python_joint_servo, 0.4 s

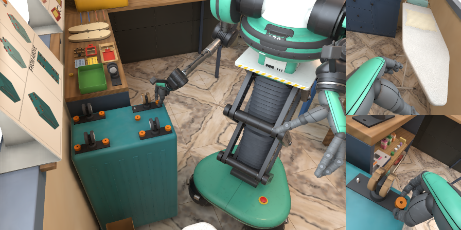R joints -34 12 11 121 -22 -92 127, 197 -435 732, 22 -14 -96, -54 -84 0, 16, tips 17 24 124, 16 67 125, 7 44 68, -10 40 60, -22 39 54. L joints 70 65 -57 135 -136 97 -34, 483 212 1109, 59 -40 -70, -36 -91 21, 96, tips 15 12 123, 21 -106 124, 4 -106 125, -13 -107 122, -28 -104 102. Torso joints 299. Base. Camera 944 232 1568, -58 -45 -68, -60 80 -2
right.servo_j([-0.602, 0.217, 0.187, 2.104, -0.387, -1.604, 2.217])
right.gripper.move(0.016)
right.move_thumb(0.017, 0.024, 0.124)
right.move_index(0.016, 0.067, 0.125)
right.move_middle(0.007, 0.044, 0.068)
right.move_ring(-0.010, 0.040, 0.060)
right.move_little(-0.022, 0.039, 0.054)
left.servo_j([1.223, 1.143, -1.002, 2.360, -2.379, 1.684, -0.599])
left.gripper.move(0.096)
left.move_thumb(0.015, 0.012, 0.123)
left.move_index(0.021, -0.106, 0.124)
left.move_middle(0.004, -0.106, 0.125)
left.move_ring(-0.013, -0.107, 0.122)
left.move_little(-0.028, -0.104, 0.102)
torso.move(0.299)
base.move(0.000, 0.000, 0.000)

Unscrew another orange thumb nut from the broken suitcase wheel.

right.servo_j([-0.172, -0.026, 0.401, 1.853, -0.521, -2.015, 2.514])
right.move_thumb(0.015, 0.025, 0.124)
right.move_index(0.014, 0.067, 0.125)
right.move_middle(0.006, 0.043, 0.074)
right.move_ring(-0.010, 0.041, 0.066)
right.move_little(-0.021, 0.039, 0.060)
left.servo_j([1.223, 1.144, -1.001, 2.359, -2.377, 1.684, -0.600])
